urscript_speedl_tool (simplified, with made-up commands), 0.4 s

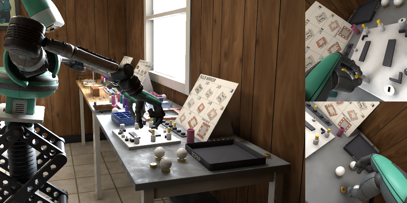R -16 307 1173, 0 100 0, 90 0 45, 44, tips 15 17 124, 23 76 126, 7 76 125, -10 40 66, -21 39 60. L -82 385 1595, 4 100 -1, -92 4 38, 2, tips 15 -38 124, 25 -55 126, 6 -55 125, -10 -43 56, -22 -42 51. Base. Camera 1222, 0 19 98, 100 1 0

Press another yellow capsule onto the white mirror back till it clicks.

right: speedl(in_tool([0.000, 0.000, 0.000, 0.00, 0.00, 0.00]), a=5)
right: rq_move(139)
right: set_thumb([0.000, 0.000, 0.000])
right: set_index([0.000, 0.000, 0.000])
right: set_middle([0.000, 0.000, 0.000])
right: set_ring([0.000, 0.000, 0.000])
right: set_little([0.000, 0.000, 0.000])
left: speedl(in_tool([-0.001, -0.001, 0.003, 0.00, 0.01, 0.11]), a=5)
left: rq_move(255)
left: set_thumb([0.000, 0.000, 0.000])
left: set_index([0.000, 0.000, 0.000])
left: set_middle([0.000, 0.000, 0.000])
left: set_ring([0.000, 0.000, 0.000])
left: set_little([0.000, 0.000, 0.000])
set_base([0.000, 0.000, 0.000])
